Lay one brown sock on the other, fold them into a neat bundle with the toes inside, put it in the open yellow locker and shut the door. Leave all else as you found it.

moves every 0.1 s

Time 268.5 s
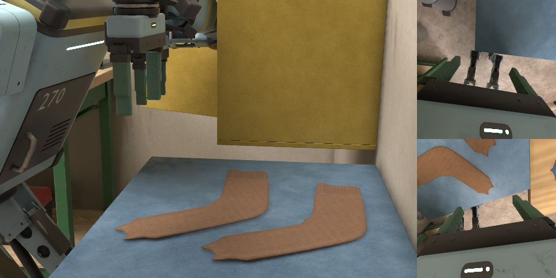C515 R475544458501600500475500403110e403480430 L469560556500600501475501403110e511527616

hold
B500499501
B499496502
B498492504
B498488506
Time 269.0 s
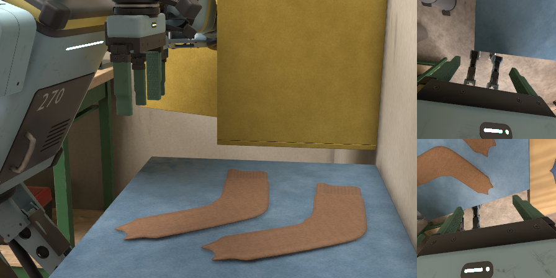C515 R475544457501600500475500403110e403480429 L469560555500600500475500403110e509527616

B497484508
B496481510
B495478512
B495475513
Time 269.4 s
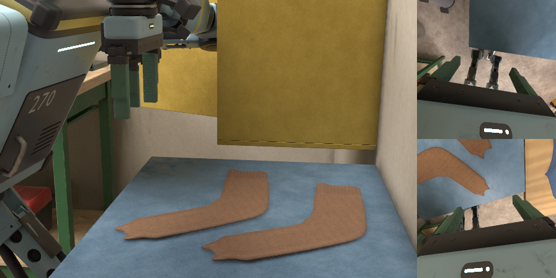C515 R474544452501600500478500402110e403480422 L465560550500600501478501402110e504527612

B495472514
B494469516
B494467517
B493466518
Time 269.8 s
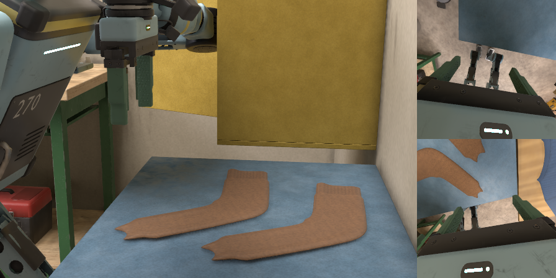C515 R474544443501600500483500401110e405480410 L460560541500600501483501401110e496527604

B493464519
B493463520
B493463520
B493463519
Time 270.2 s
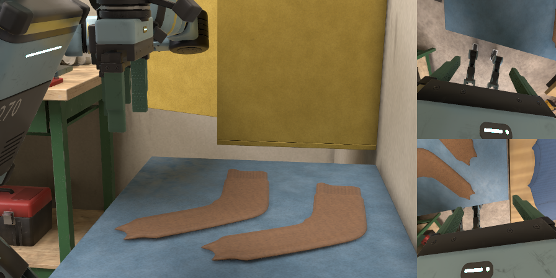C515 R474544433501600500489500401110e407480396 L454560529500600501489501401110e486527595

B493463519
B493463519
B493464519
B493465518
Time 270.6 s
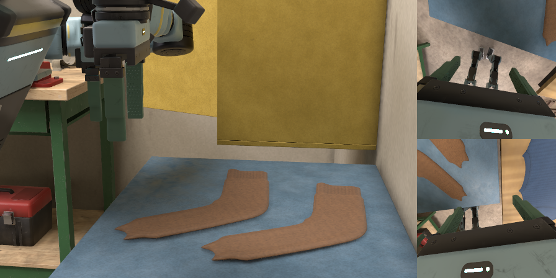C515 R475544423501600500495500400110e410480381 L449560518500600501495501400110e478527585

B494468517
B494470516
B495472515
B495475513
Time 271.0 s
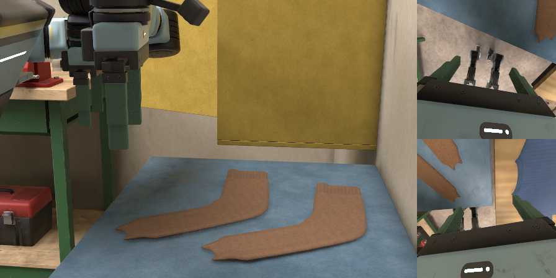C515 R476544414501600500500500400110e413480370 L446560508500600501500501400110e470527577

B496479511
B496482510
B497485508
B498489506
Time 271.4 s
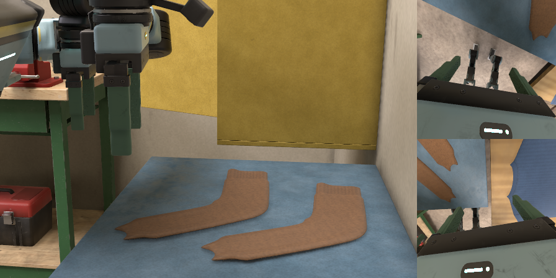C515 R477544409501600500503500400110e415480363 L444560502500600501503501400110e466527572

B499493504
B499496502
hold
hold
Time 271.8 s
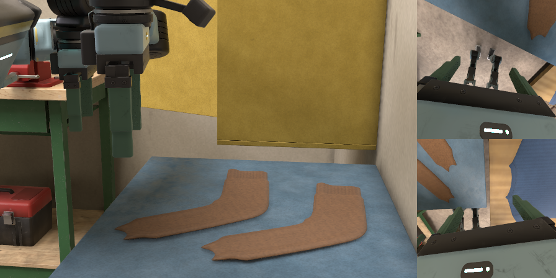C515 R477544408501600500504500400110e416480361 L443560500500600501504501400110e465527570

hold
hold
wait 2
R500500499
R500500496500502500500
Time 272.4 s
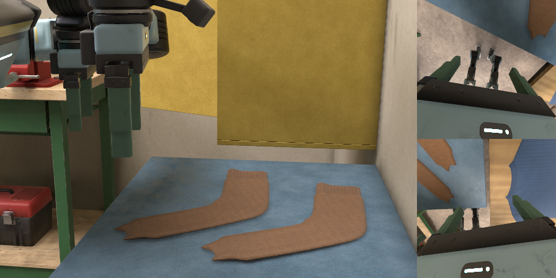C515 R477544408501600500503500400110e416480361 L443560500500600501504501400110e465527570

R501500492500505499500
R502501486500508498500
R501502481501511498500
R501503477501514498500
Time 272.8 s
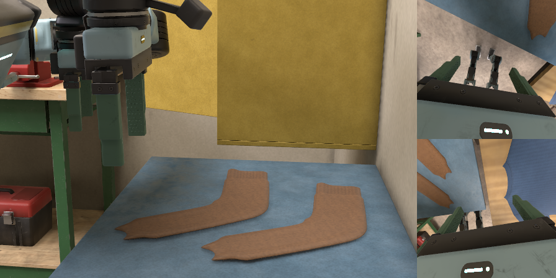C515 R478544401503600501489501401110e413483358 L443560500500600501504501400110e465527570

R501505473501516498500
R500507471501518498500
R499510469502521498500
R499513467502522498500e484528482
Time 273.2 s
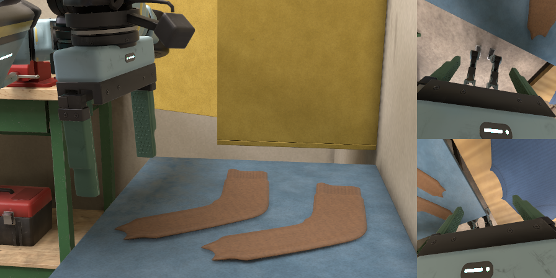C515 R477548387507600502460505408110e406491351 L443560500500600501504501400110e465527570

R498518468503523499500
R498522471504524499500
R498526474504525500500
R500529480505524501500e493541488
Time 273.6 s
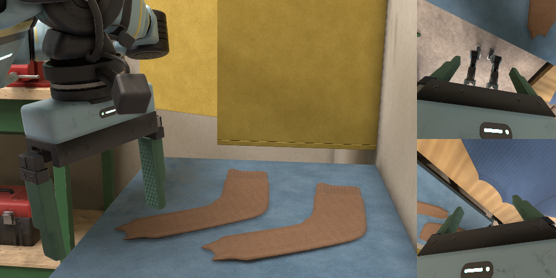C515 R476558374509599506429510430110e400506344 L443560500500600501504501400110e465527570

R503530487506522500500e497548490
R506531495507521500500e500548493
R511529504508518500500e507546497
R516525512509515500500e514547502
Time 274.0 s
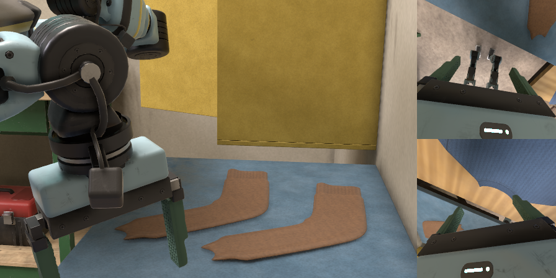C515 R480572373512598515412517456110e401527341 L443560500500600501504501400110e465527570

R521522520510513500500e520546506
R527515528511509498500e525541510
R528512535511506499500e529536513
R529507540510504500500e533529516
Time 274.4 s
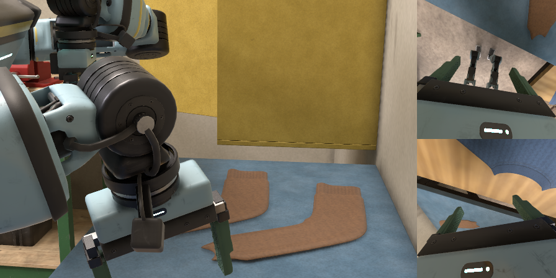C515 R492578387515594530407524472110e411546345 L443560500500600501504501400110e465527570

R527505544508502501500e536526520
R524503547506501502500e537521522
R521503549505499504500e539514524
R517502548502498505500e539508525
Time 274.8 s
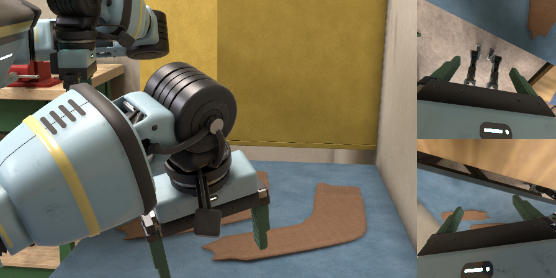C515 R502580408510592538406521474110e429555355 L443560500500600501504501400110e465527570

R514502547499497506500e537502526
R510501545497497506500e535498526
R508500542496497505500e532495526
R506499537494497504500e529492525
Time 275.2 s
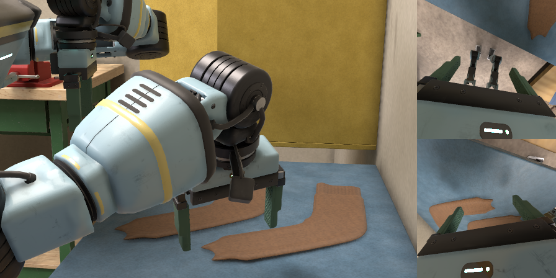C515 R507581427500594533406511469110e445555367 L443560500500600501504501400110e465527570

R505497533493497503500e527489524
R504497529493498503500e524488523
R503497525493498502500e520488521
R502496521493498501500e517488519
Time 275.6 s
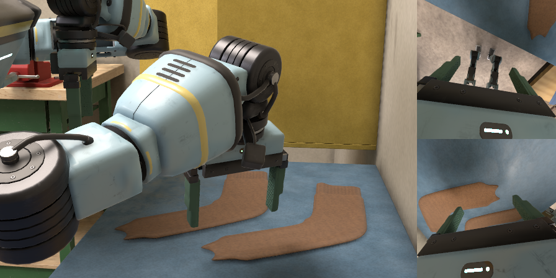C515 R508579439495597522407503464110e455550377 L443560500500600501504501400110e465527570

R502496517493499500500e514489516
R502496514494500500500e511490513
R501497510496499500500e508492510
R501498507497499500500e505494507
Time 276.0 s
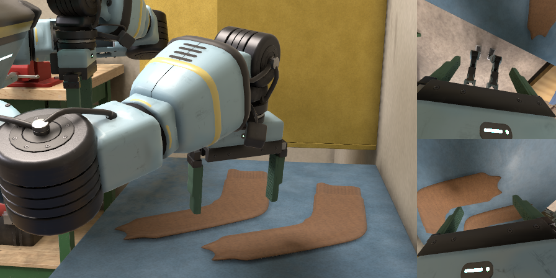C515 R509578445495599514407500463110e461545383 L443560500500600501504501400110e465527570

R501499504
R500499502499500500500
hold
hold
hold
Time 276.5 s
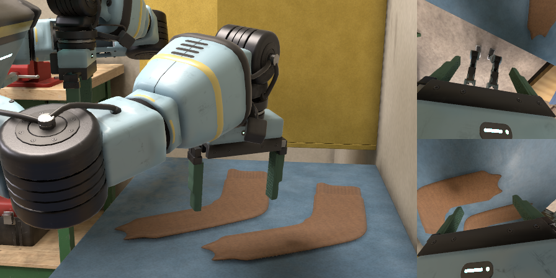C515 R509577446495599513407500463110e462544385 L443560500500600501504501400110e465527570

L504500500501500499500e500495501
L510501499501501498492e499490503
L519502499502502497500e498483506
L527502498503502496485e497474505
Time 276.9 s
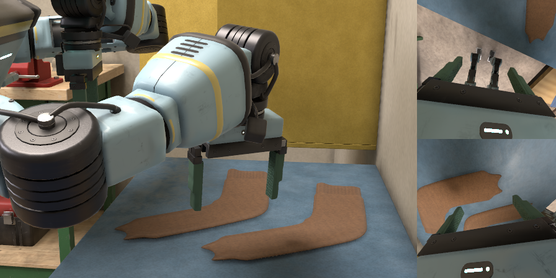C515 R509577446495599513407500463110e462544385 L448560500503600503502502400102e465522571

L537503497504502495500e496470501
L545503497505503493490e498478497
L549504497505504492500e501492493
L551505497505504492491e503500490
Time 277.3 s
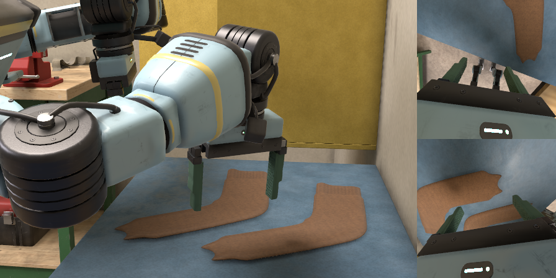C515 R509578446495599513407500463110e462544385 L467562499512599509499510400083e464514570

L552504497505504491500e503500490
R500499500500500500491 L551505497504504491493e502498490
R500500500 L551506498502504492500
R500500500500500500487 L552506499500504492495
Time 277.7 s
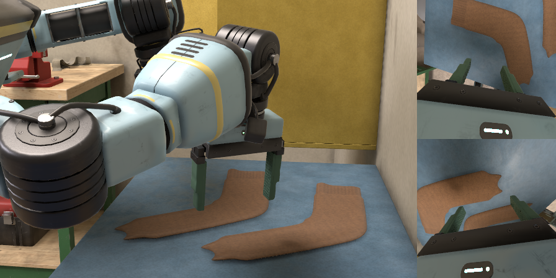C515 R509577446495599513407500463101e462544385 L489564498524596514494516401067e465514566

L551508501498504493500
R500500500500500500489 L551509501496504493495
L551509502495504493500e501508501
R500500500500500500489 L551509502495504493495
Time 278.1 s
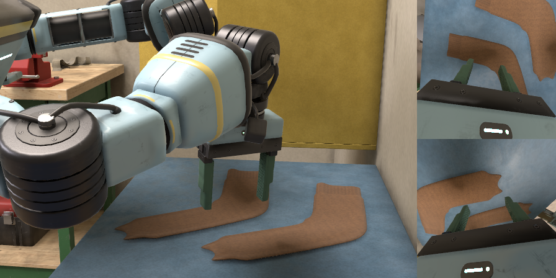C515 R509577446495599513407500463079e462544385 L512568498534594508490512401057e466518565

L551509501495504493500
R500501500500500500489 L550510501495504494495
L550509501495504494500
R500500500500500500490 L550509501495504493495e503511487
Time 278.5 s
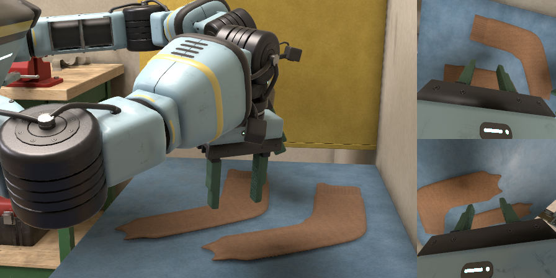C515 R509578446495599513407500463057e462544385 L535572499542591499485506401047e467523562

L549509502495504493500e502510486
R500500500501500500494 L545508501495504494497
L538507500496503495500
R500500499500500500497 L530506500497502496500
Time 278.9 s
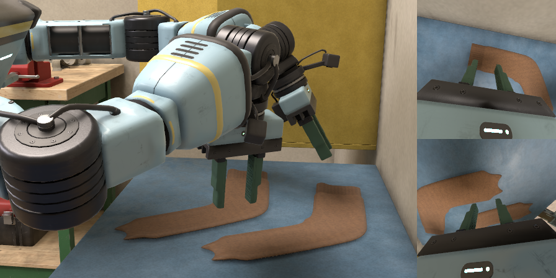C515 R509578446495599513407500463040e462544385 L554575500549587491480502402039e468528554

L521505500498501497500
L512504500498501498500
L505502499
hold
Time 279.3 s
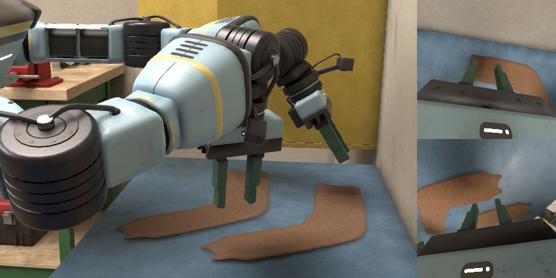C515 R509578446495599513407500463037e462544385 L561576501552585488478500402039e468530549

hold
hold
R500504500 L500505500
R500510500 L500510499
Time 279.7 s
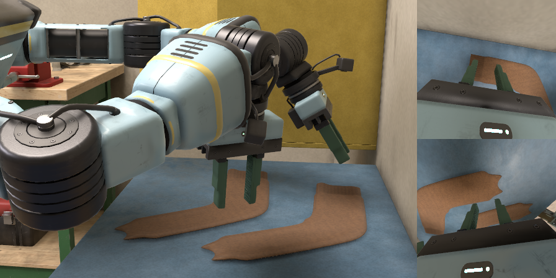C515 R509578446495599513407500463037e461545385 L561577501552585488478500402039e468530549

R500519500 L500518499
R500525500 L500525499
R500527500 L500527500
R500524499 L500524500
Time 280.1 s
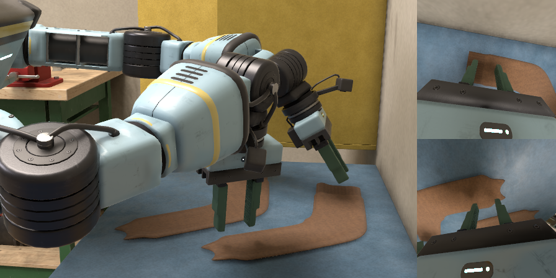C515 R509588446495599513407500463037e460549384 L561587500552585488478500402039e468536548

R499519500 L500519500
R499515500 L500513500
R500509500 L500508500
R500505500 L499505500
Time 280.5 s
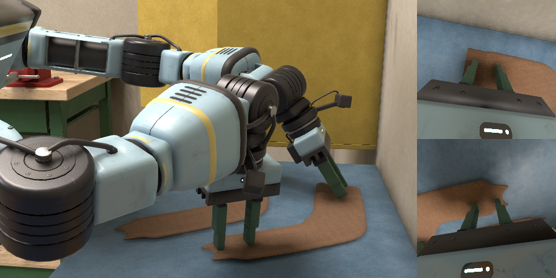C515 R509594445495599513407500463037e459552384 L561593500552585488478500402039e467539547

L500503500500500500497
R500506500
hold
hold
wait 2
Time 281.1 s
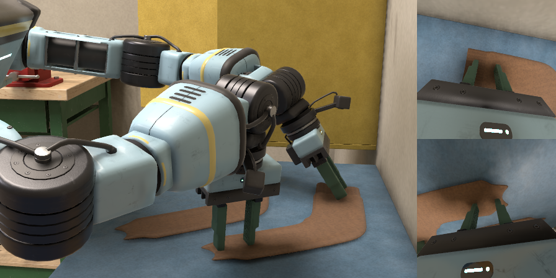C515 R509594445495599513407500463037e459552384 L560593500552585488478500402036e467539547

R502505501500500500492 L500502498500500500494
R503505501500500500490 L500502496500500500490
R504505501500500501492 L500502496500500500492
R504504502500500501490 L500502496500500500490
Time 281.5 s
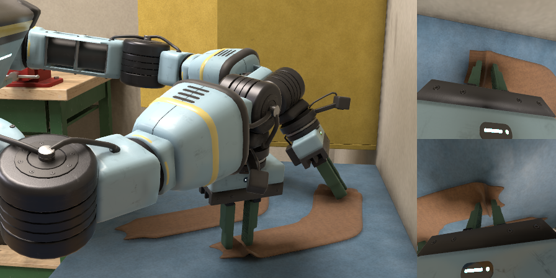C515 R511594446495599513407500463018e460552385 L560593499553584488478500402017e467539547

R504504502500500500493 L500502495e500497496
R504504502500500500491 L499502495500500501492
R504504501 L499502495
R504503501500500500495 L500502496500500500495
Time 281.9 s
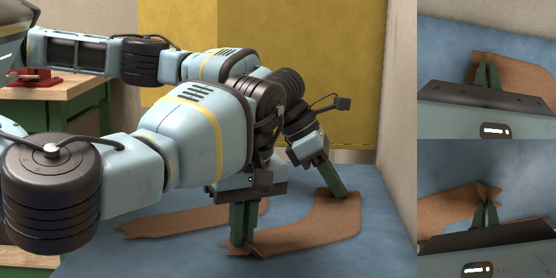C515 R512594447495599513407500463004e460552387 L560593497552584488478500402004e467538545

R505503502 L500502495
R504503502 L499502495
hold
R501503500
hold
R501502500
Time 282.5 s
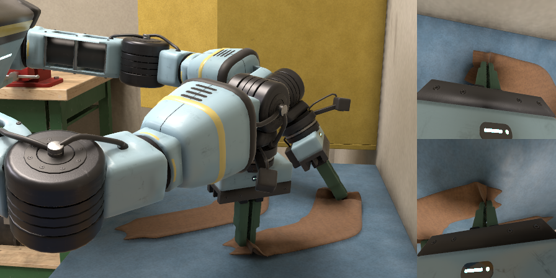C515 R513594447495599513407500463004e461552388 L560593496553584488478500402004e467539544

R500499500 L500499500
R499494500 L499494501
R498485501e502490498 L497484502
R497477502 L496475502500499500500
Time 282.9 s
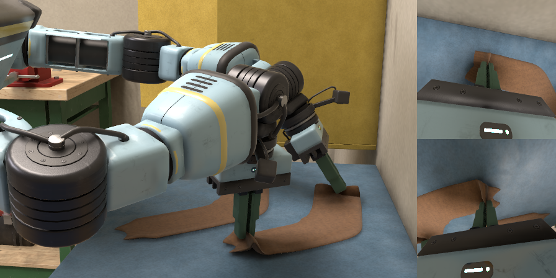C515 R513590448495599513407500463004e462550387 L559588496553584489478500402003e467537546

R495470503500499500500 L495469503
R495466502 L494467503
R495469502 L495469503
R496475502e504483500 L496474503e500483507
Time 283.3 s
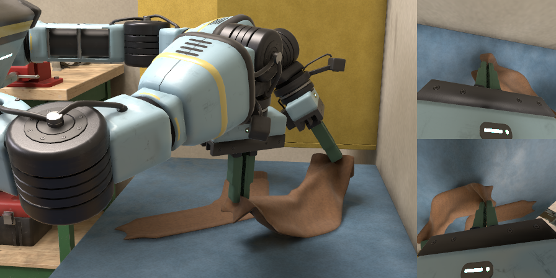C515 R511576449495599513407501462004e463544387 L556575497553584489479500402003e468530551

R498482502e503482499 L497482502
R499489501500500501500e502488500 L498488501
R499496500e501494500
L500499500
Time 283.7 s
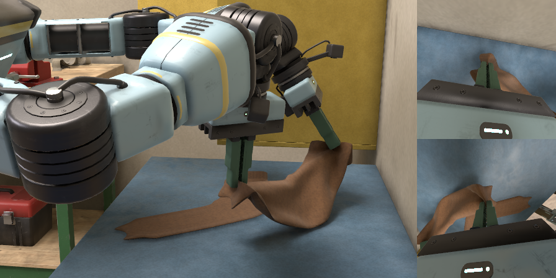C515 R510572449494599513407500462004e464539387 L556570498553584489479500402003e468526553

hold
hold
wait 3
R497500501500499500500 L496501502500499500500
R492501503 L491501505
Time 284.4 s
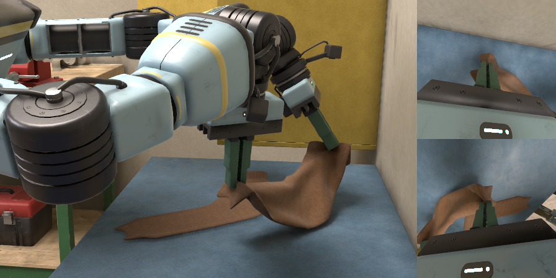C515 R509572449494599513408500462004e464539387 L554571498553584490480500402003e468526554

R485502507500498500500 L483501510500499500500
R479502510500497500500 L475503514500498501500
R473503512500497500500 L468504517500497501500
R470504513500497500500 L464504519500496501500
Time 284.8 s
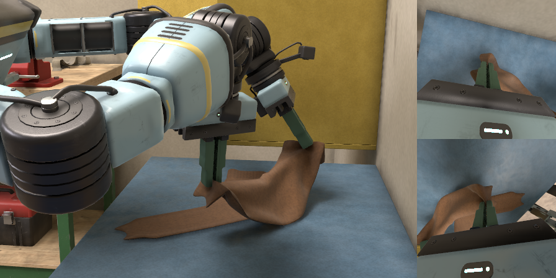C515 R499573454495599513409500458004e463540385 L543572505553584491484500401003e466526567

R470506514500497501500 L464506519500496500500e489498537
R471509514500497501500 L466509518500497500500e490500531
R474513513 L471513517500498501500e490503527
R477517512500498500500 L475518516
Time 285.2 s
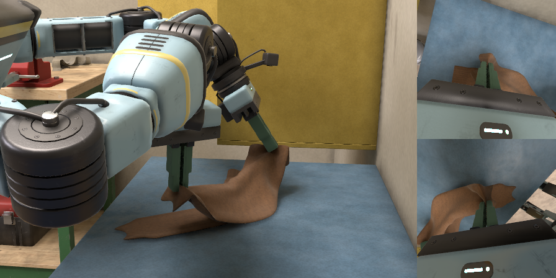C515 R487578460494599512411500455004e462544385 L529576513553584493488500401003e462526582

R481521512 L480522513
R485524511 L484525510
R488524508 L488525508
R491522506 L491523506
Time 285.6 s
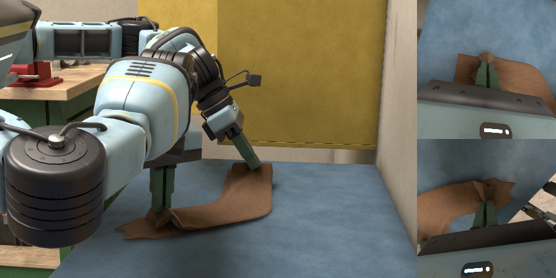C515 R481588464494599512411500454004e461550387 L522587517553585494488500401003e458531588

R493518504 L494519504
R496514503e498504499 L496515503e498505502
R498510502 L498511502e499502501
R499506501 L499506500
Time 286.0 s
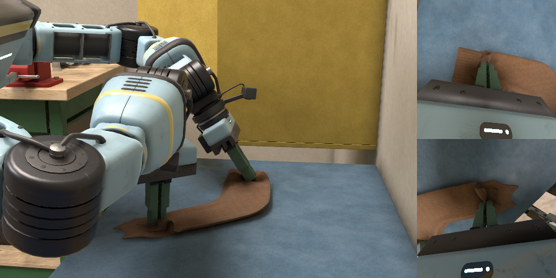C515 R479594466494599512411500454004e460553387 L520592518553584494488500401003e457534590

L500504500
hold
hold
R499500499500500501510 L500501502500500501510
R497499498500500501512 L500500504500500501513
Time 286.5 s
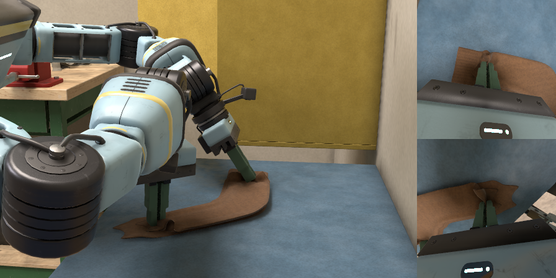C515 R479593466494599512411500454007e460553387 L520592519553584493488500401005e457534590

R496498497 L501498505
R496497497500500500508 L501497505500500500508
R496497498501500499500 L501496505499500500500
R496497498501500498508 L501496504498500500509
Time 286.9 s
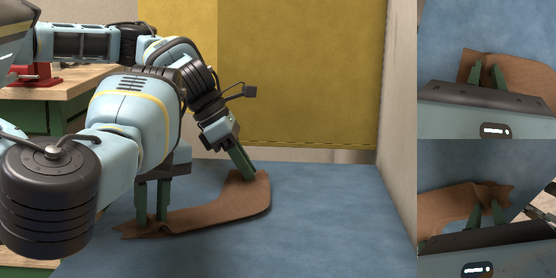C515 R477592465494599513411501454024e459553385 L521591521553585493488499401025e456534592

R496497498501500498500 L501496504498500500500
R496497498501500498505 L501497505498500500505
R497499498501500498500 L500499504498500500500
R497501499501500499505 L500502503498500500506
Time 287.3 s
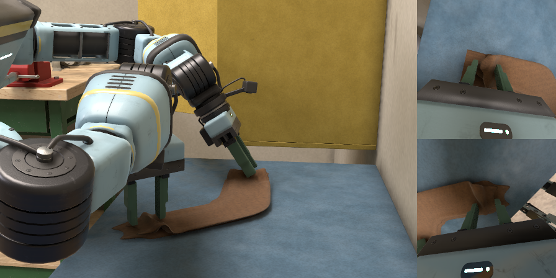C515 R475591464497599514411504454037e458552383 L521590523553584490488496401039e455534594

R497502499501500499500 L501503503
R498502499 L501502504499500501500
R499504499 L500503502
R500505500 L500505501
